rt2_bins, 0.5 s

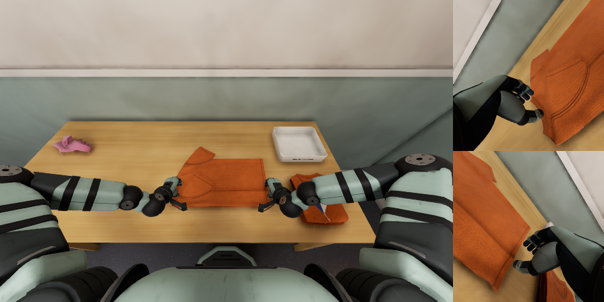R 403 -186 95, 14 1 -99, 99 1 14, 32, tips 13 17 105, 18 62 105, 3 62 105, -11 62 102. L 406 215 98, 14 0 -99, -99 0 -14, 32, tips 13 -17 104, 18 -62 105, 3 -62 105, -11 -62 102. Base. Head 0 52. Camera 128 -1 735, 61 0 -79, 0 -100 0

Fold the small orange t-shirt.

0 176 127 151 128 139 127 153 128 128 128 128 128 128 128 128 128 128 128 128 188 113 150 128 139 129 151 128 128 128 128 128 128 128 128 128 128 128 128 128 128 128 128 128
